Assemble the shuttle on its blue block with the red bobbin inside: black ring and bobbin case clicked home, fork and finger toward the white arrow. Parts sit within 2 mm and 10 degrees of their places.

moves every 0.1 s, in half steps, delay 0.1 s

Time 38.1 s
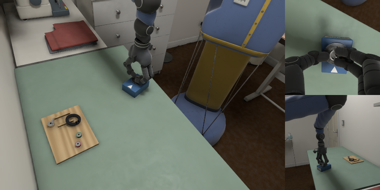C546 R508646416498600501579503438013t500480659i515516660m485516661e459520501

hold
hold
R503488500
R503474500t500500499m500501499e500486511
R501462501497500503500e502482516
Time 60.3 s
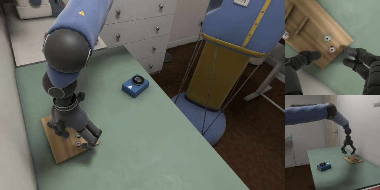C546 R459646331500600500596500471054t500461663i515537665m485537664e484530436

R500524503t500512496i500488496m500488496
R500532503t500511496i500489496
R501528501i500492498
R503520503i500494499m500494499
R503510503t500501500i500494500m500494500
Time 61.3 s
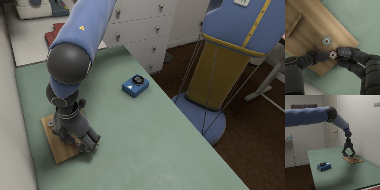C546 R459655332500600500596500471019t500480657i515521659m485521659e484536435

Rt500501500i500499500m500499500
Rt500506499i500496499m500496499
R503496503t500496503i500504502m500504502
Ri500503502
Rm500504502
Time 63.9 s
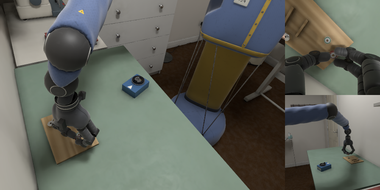C546 R460645334500600500596500471007t500484659i515513660m485513660e482530439

R558470590
R565486602
R568494605e460482584
R570498606e470468580
R572498606e473476577
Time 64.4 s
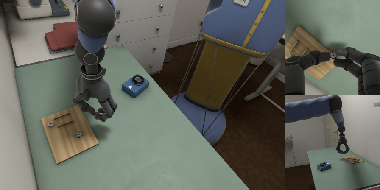C546 R474638356499600499596501471007t500484659i515513660m485513660e470521462

R571498608e472496578
R568500608e473504577
R568500608e476510574
R570498606e479508574
R571500608503498497500e481508571
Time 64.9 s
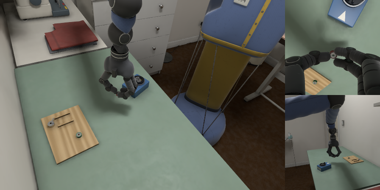C546 R491638384498600499596501471007t500484659i515513660m485513660e463518484

R570500606e483508570
R562498597503500497500e487512560
R552500581e491512547
R536502555
R522508529
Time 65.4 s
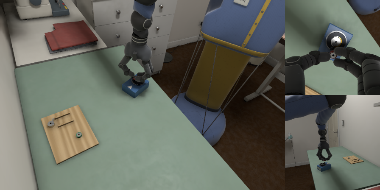C546 R507638410499600499596501471007t500484659i515513660m485513660e459519501

R511508511
R504504501
hold
hold
hold
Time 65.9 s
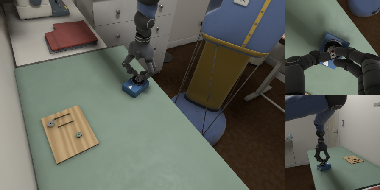C546 R510640414500600500596500471007t500484659i515513660m485513660e459520503

R503502503
R503508503500500503500
R503512503
R503510500
R501510501
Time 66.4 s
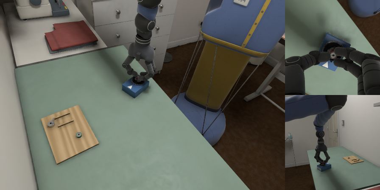C546 R510642414499600500596501471007t500484659i515513660m485513660e459521502

R501512501
R501510501
R503506500
R503502500
hold
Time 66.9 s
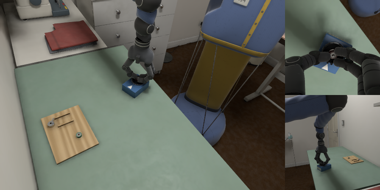C546 R510645414499600500596501471007t500484659i515513660m485513660e458523501

hold
Rt500502499i500498500m500498499
Rt500500501i500499500m500499500
Rt500498500i500502500m500502500
Rt500497500i500503500m500503500
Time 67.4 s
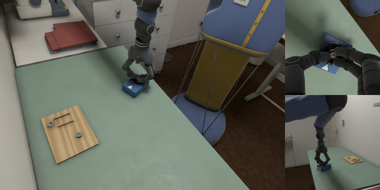C546 R510645414499600500596501471007t500484659i515513661m485514661e458523501

Rt500495500i500505500m500505500
Rt500491501i500508500m500508500
Rt500491502
Rt500492501
Rt500498500
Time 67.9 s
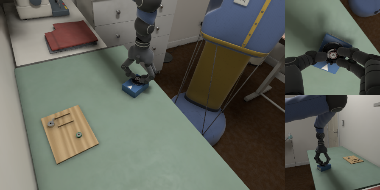C546 R510645414499600500596501471024t500475659i515521661m485521661e458523501

Rt500501499
R504488501t500503500
R504472501t500502500
R503462500497500503500e499482518
R500464500492500506500e500484523
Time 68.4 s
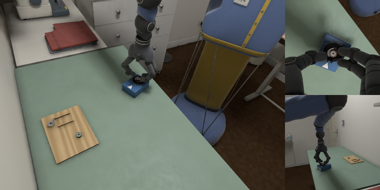C546 R510642414499600500596501471024t500476659i515522661m485523661e458522502

R490468490485500513500
R474476478473502522500
R453480463465502527500
R433482449460504533500
R421480438457504536500e494522538
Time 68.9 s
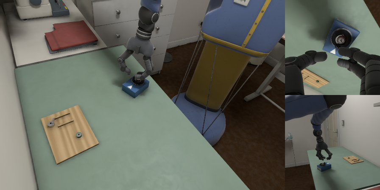C546 R501635407482596479594511469024t500476659i515522661m485523661e458520509

R415482432457504536500e494528535
R411482431460504533500e493534533
R413486432467504529500
R408490431478504520500
R408494428487504510500e496526504
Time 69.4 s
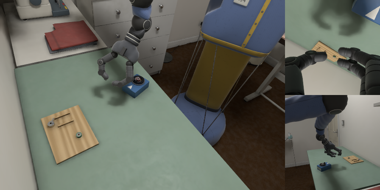C546 R478631389456576452588525460024t500476659i515522661m485523661e457526515

R410498426499504499500e500506483
R408500425511504489500e504492459
R407504424521502478500e507488435
R410508426529502470500e513488409
R415510432533504468500e519488391
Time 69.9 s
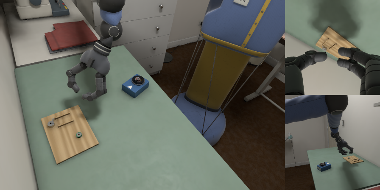C546 R453633369462584460589520459024t500476659i515522661m485523661e457526506

R427508440531504471500e525492382
R437506447528504474500e531500376
R443510456526502476500e537508369
R454522461525502477500
R461530468522502480500
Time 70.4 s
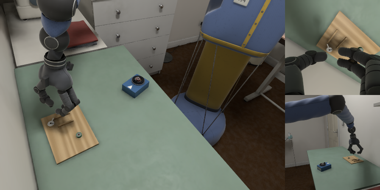C546 R435637355487598486592506460024t500476659i515522661m485523661e464524476

R471532475520502483500
R483528486515502487500
R494520494510502493500
hold
R501498501501500501500
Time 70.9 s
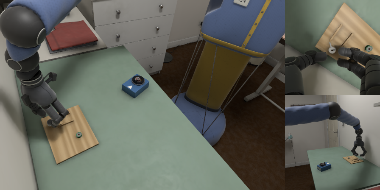C546 R430646351501600499591499459024t500476659i515522661m485523661e475531450

hold
hold
R501512501
R499526501501498501500
R500530503
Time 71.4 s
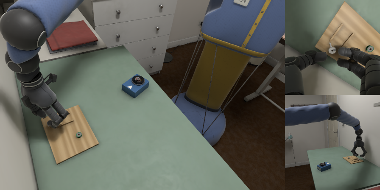C546 R430647351500600500591500460024t500476659i515522661m485523661e475532448

R501526501
R503518503
R504512501
R504504501
hold
